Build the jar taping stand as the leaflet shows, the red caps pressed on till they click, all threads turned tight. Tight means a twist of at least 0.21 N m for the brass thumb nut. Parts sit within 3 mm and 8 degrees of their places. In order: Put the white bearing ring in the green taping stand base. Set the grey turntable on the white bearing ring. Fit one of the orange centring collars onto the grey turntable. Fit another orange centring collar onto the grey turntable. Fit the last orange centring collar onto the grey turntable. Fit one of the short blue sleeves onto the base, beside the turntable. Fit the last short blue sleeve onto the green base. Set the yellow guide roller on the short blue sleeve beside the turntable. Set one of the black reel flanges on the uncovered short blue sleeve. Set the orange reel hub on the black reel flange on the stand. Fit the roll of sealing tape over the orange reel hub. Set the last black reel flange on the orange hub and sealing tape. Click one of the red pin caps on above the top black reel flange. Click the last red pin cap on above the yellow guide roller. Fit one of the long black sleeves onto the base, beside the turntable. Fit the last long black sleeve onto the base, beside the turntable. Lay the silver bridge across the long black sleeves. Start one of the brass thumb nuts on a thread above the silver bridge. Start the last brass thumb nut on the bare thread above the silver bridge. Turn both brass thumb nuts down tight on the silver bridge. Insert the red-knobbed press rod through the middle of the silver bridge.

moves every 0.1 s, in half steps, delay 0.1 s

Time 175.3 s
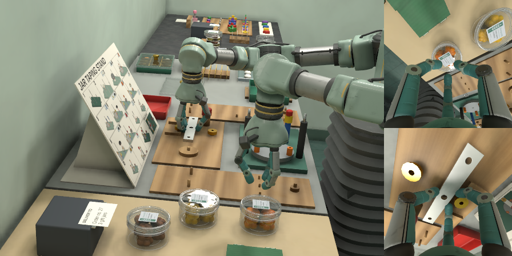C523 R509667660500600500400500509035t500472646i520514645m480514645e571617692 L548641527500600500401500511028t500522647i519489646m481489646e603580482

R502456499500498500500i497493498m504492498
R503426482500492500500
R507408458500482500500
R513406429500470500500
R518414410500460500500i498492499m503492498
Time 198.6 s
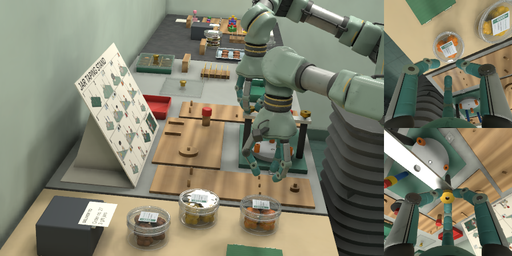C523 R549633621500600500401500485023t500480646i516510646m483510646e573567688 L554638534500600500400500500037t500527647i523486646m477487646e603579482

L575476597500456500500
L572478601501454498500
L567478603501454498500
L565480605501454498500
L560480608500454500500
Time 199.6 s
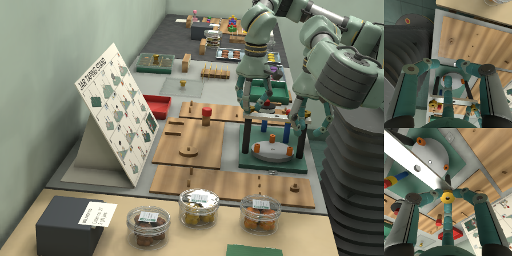C523 R550633621500600500401500485023t500480646i516510646m483510646e573567688 L581629579499600500422499437038t500527647i523486646m476487646e579576510

L530486618500454500500
L526488619500454500500
L522490616502456501500
L516494608502460501500
L511498588502468501500
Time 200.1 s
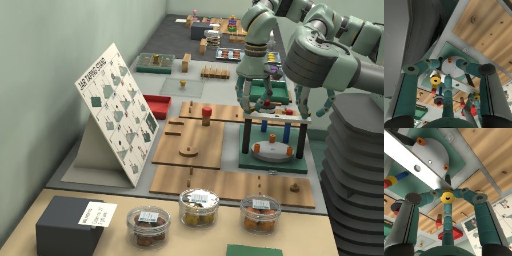C523 R550633621500600500401500485023t500480646i516510647m483510646e572567688 L588627605500600500448500414038t500527647i523486646m476487646e568575539

L508504562500476500500
L505504535
hold
hold
hold
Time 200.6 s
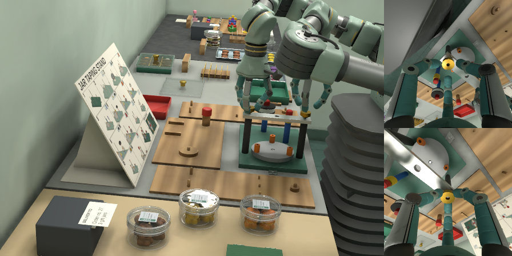C523 R550633621500600499401500485023t500480646i517510647m483510646e572567688 L589628618500600499463500407038t500527647i523486646m476487646e567576553

hold
hold
hold
L503498497
hold
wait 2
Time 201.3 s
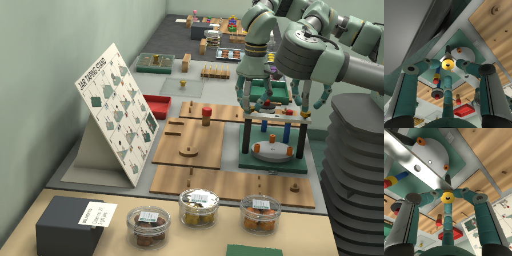C523 R550633621500600499401500485023t500480646i517510647m483510646e573567688 L589628618500600500463500407038t500527647i523486646m476487646e567576553

L502508501
L501518502
L501524502
L502522501
L502516501
L502512501
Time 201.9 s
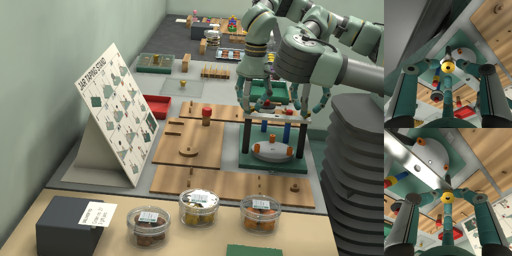C523 R550633621500600499401500485023t500480646i517510647m483510646e573567688 L589631618500600500463500407038t500527647i523486646m476487646e566579553

Rt500511495i487490493m513490493
hold
hold
R504500501500502500500 L502498499t500496500i497502500m503501500
R504500501500504500500 L502498499500504500500t500495500m504502500
Lt500495500i497502500
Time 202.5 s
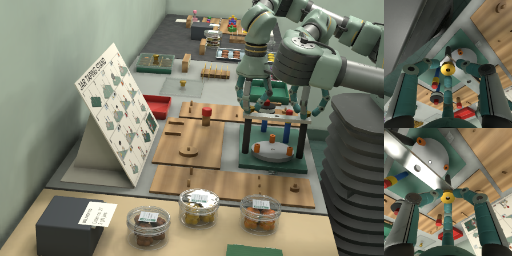C523 R550633621500600499401500485023t500480646i517510647m483510646e573567688 L589633618500600500463500407037t500526647i523487646m477487646e566580553

R504500501500510500500 L502498499500510500500t500495500i496502500m504502500
R504500501501546498500 L502498501500546500500t500495500i496502500m504502500
R504500501501588498500 L502498501500588500500t500500499i496502500m504502500
R504500501501620498500 L502498501502618501500t500501499i501500500m504502500
R504500501500632500500 L502498501502630501500t500494498i496503498m504502498
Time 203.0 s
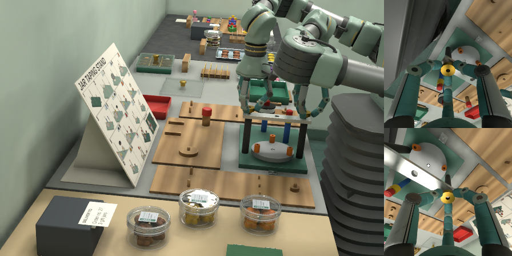C523 R550633621500600499400500509023t500480646i517509647m484510646e572568688 L589633618500600500441500419026t500521647i518489647m482490647e566578553

R504500501500634500500 L502498499500632500500t500489496i491507495m508504495
R504500499500634500500e492526500 L502496499499632502500t500486495i486509493m512506493
R504500499501634498500 L502496499500632500500t500489496i488509494m511505495
R504500499501634498500 L502496499500634500500t500491497i490508495m510503496
R504500499500634500500i486492493m511489493 L502496499500634500500t500493497i492508495m509502496
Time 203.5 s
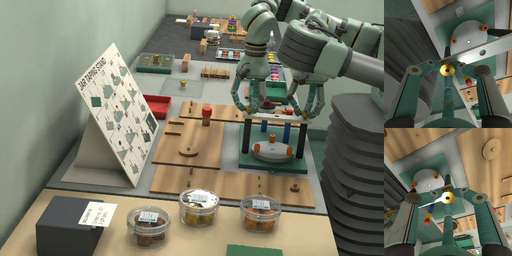C523 R550633622500600499454500589023t500480646i517509647m484510646e571572689 L589633618500600500400500505023t500519646i517488646m483492646e568572552

R504500499502634501500 L502496499500634500500i492508496
R504500499502634501500 L502496499500634500500
R502500499501634498500e492532498 L502496499500632500500
R502500499500634500500 L501498498500632500500t500492497i491510495m511504496
R502500499500634500500 L501498498500632500500t500493497i492509495m510503496
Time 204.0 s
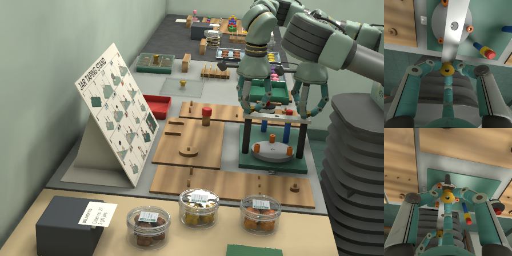C523 R550633622500600500552500585023t500480646i517509647m484509646e570576689 L589633618500600500452500588024t500519646i517488646m483491646e569566552

R502500499500634500500 L501496498500634500500t500492497i491510495m511503496
R502500499500632500500 L501496498500634500500t500491496i489510494m513504494
R500500500500632500500 L501496498500634500500t500489495i488511493m514505493
R500500500501634498500e492538492 L500498500500634500500
R502500501501634498500 L500498500500634500500m514504494
